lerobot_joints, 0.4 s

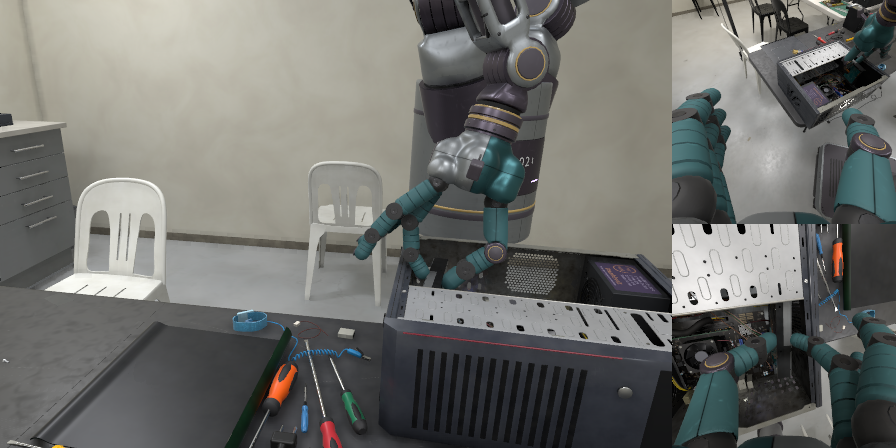R joints 56 38 23 136 71 -48 29, 358 -519 169, -6 -33 -94, -80 -55 24, 20, tips 0 -26 230, 37 124 232, 0 23 233, -37 138 227. L joints 8 37 -4 121 71 43 -64, 621 -3 386, 20 -82 -54, -97 -23 -1, 202, tips 0 120 232, 37 -117 234, 0 -117 234, -37 -117 234. Torso joints 240. Camera 852 -1088 489, -77 56 -31, 58 81 2
{"right_j1.pos": 56.3, "right_j2.pos": 37.8, "right_j3.pos": 23.4, "right_j4.pos": 135.8, "right_j5.pos": 71.4, "right_j6.pos": -48.4, "right_j7.pos": 28.8, "right_grip.pos": 10, "right_thumb_x.pos": 0.0, "right_thumb_y.pos": -26.2, "right_thumb_z.pos": 230.5, "right_index_x.pos": 36.8, "right_index_y.pos": 124.4, "right_index_z.pos": 232.0, "right_middle_x.pos": 0.0, "right_middle_y.pos": 22.6, "right_middle_z.pos": 233.1, "right_ring_x.pos": -36.8, "right_ring_y.pos": 138.3, "right_ring_z.pos": 226.7, "left_j1.pos": 8.2, "left_j2.pos": 36.7, "left_j3.pos": -3.7, "left_j4.pos": 120.8, "left_j5.pos": 71.4, "left_j6.pos": 42.9, "left_j7.pos": -63.6, "left_grip.pos": 100, "left_thumb_x.pos": 0.0, "left_thumb_y.pos": 119.6, "left_thumb_z.pos": 231.8, "left_index_x.pos": 36.8, "left_index_y.pos": -116.9, "left_index_z.pos": 234.5, "left_middle_x.pos": 0.0, "left_middle_y.pos": -116.9, "left_middle_z.pos": 234.5, "left_ring_x.pos": -36.8, "left_ring_y.pos": -116.9, "left_ring_z.pos": 234.5, "t1.pos": 239.8}

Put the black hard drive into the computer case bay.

{"right_j1.pos": 56.4, "right_j2.pos": 37.4, "right_j3.pos": 23.2, "right_j4.pos": 135.0, "right_j5.pos": 72.1, "right_j6.pos": -47.7, "right_j7.pos": 27.5, "right_grip.pos": 3, "right_thumb_x.pos": 0.0, "right_thumb_y.pos": -8.7, "right_thumb_z.pos": 223.5, "right_index_x.pos": 36.9, "right_index_y.pos": 125.4, "right_index_z.pos": 232.0, "right_middle_x.pos": 0.0, "right_middle_y.pos": 0.9, "right_middle_z.pos": 224.2, "right_ring_x.pos": -36.9, "right_ring_y.pos": 142.5, "right_ring_z.pos": 223.8, "left_j1.pos": 8.2, "left_j2.pos": 36.7, "left_j3.pos": -3.7, "left_j4.pos": 120.8, "left_j5.pos": 71.4, "left_j6.pos": 42.9, "left_j7.pos": -63.6, "left_grip.pos": 100, "left_thumb_x.pos": 0.0, "left_thumb_y.pos": 119.6, "left_thumb_z.pos": 231.8, "left_index_x.pos": 36.8, "left_index_y.pos": -116.9, "left_index_z.pos": 234.5, "left_middle_x.pos": 0.0, "left_middle_y.pos": -116.9, "left_middle_z.pos": 234.5, "left_ring_x.pos": -36.8, "left_ring_y.pos": -116.9, "left_ring_z.pos": 234.5, "t1.pos": 239.9}
